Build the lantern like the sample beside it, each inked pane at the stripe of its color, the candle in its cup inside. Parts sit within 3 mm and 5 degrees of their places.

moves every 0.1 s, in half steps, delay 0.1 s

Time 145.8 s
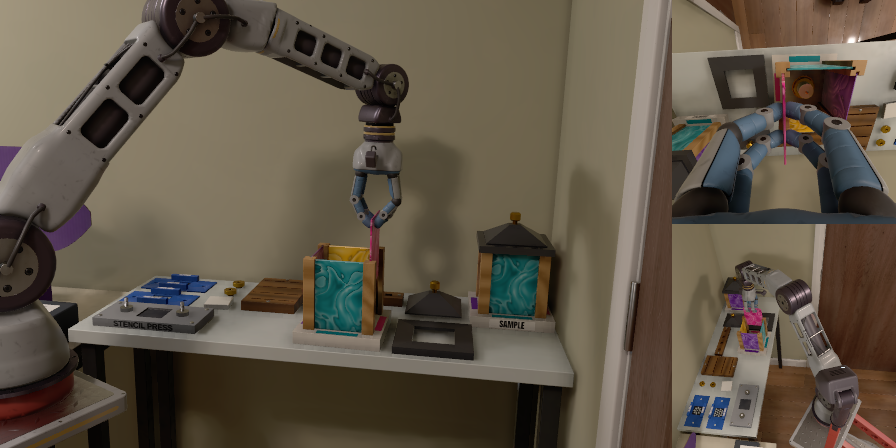C512 R519566547498600500402498521000t518494645i518507646m482506646r482494646e445479496

R500572500
R500552500
R500538500
R500516500
R500506500
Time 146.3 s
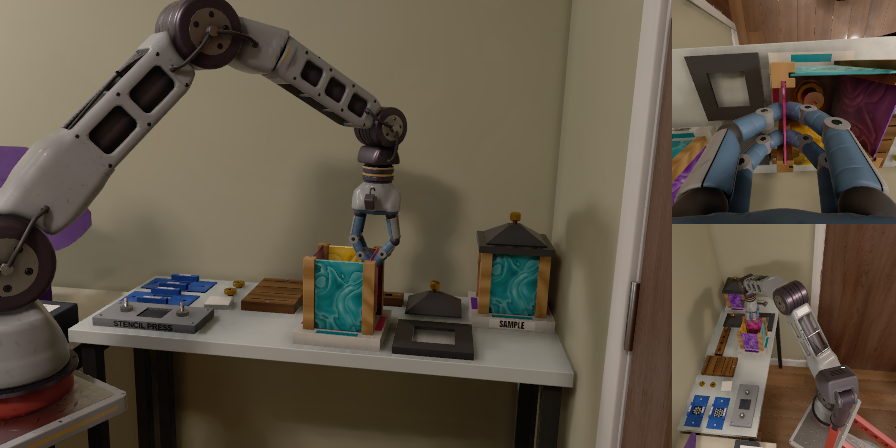C512 R519583547498600500402498521000t518494645i518507646m482506646r482494646e448483499

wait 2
Rt500518490i500472483m500472483r500528483
R500498500t500506497i500490495m500490495r500510495
Rt500499500i500500501m500500501r500500501
Ri500501500m500501500r500499500
hold
Rt500500499i500500499m500500499r500500499
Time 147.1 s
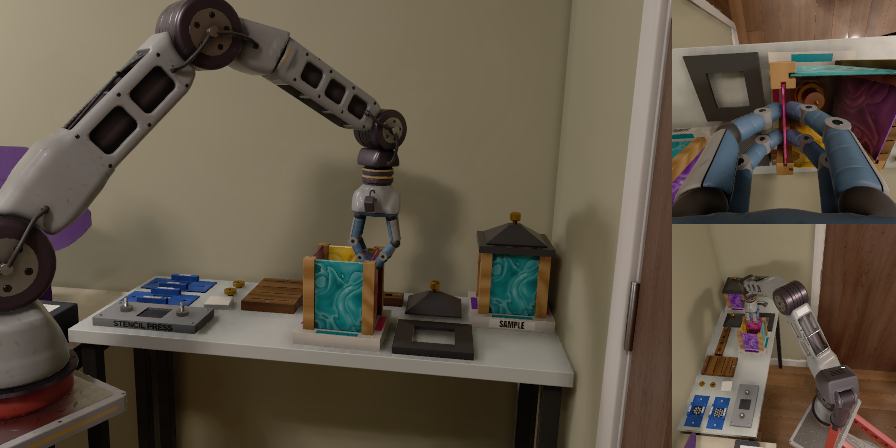C512 R519583547498600500402498521001t518492646i518508647m482508647r482492647e448483499

Rt500498499i500502499m500502499r500498499
Rt500495500i500505500m500505500r500494500
Rt500494501i500505500m500505500r500494500
R500498500t500496501i500504501
R500484500
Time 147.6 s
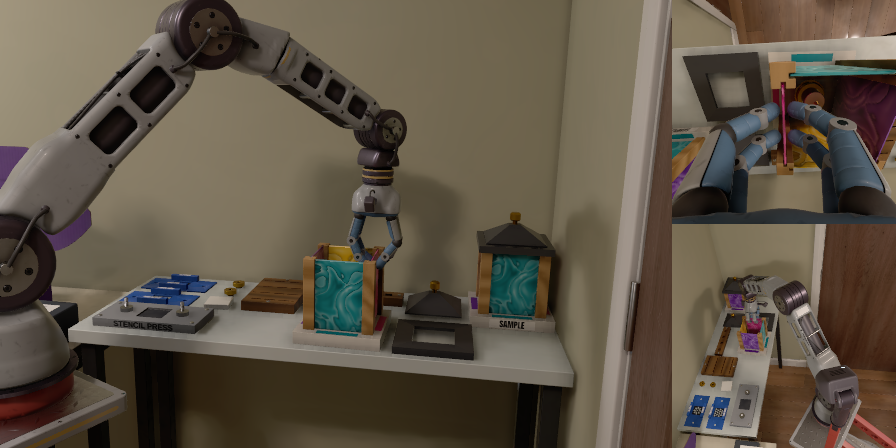C512 R519583547498600500402498521009t518487646i518513646m482513646r482487646e448483499

R500466500
R500456500500502500500
R503458500500508500500t500498500i500502500m500502500r500498500
R517466500500526500500t500494500i500506500m500506500r500495500
R537474496500546500500t500491500i500509500m500509500r500491500
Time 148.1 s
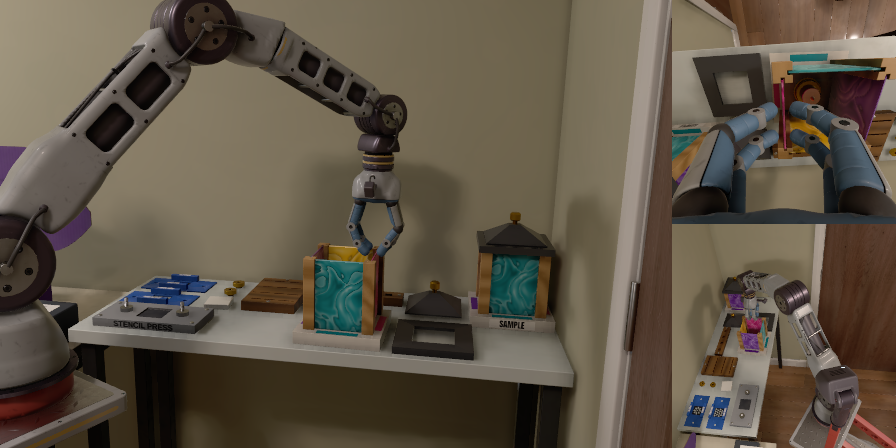C512 R520576547498600500403498523013t518485646i518515647m482515646r482485646e447481498

R565492495500560500500t500490500i500511500m500511500r500489500
R588512495500566500500t500490500i500510500m500510500r500490500
R602538497499570499500
R602556500499570499500
R587572507499570499500
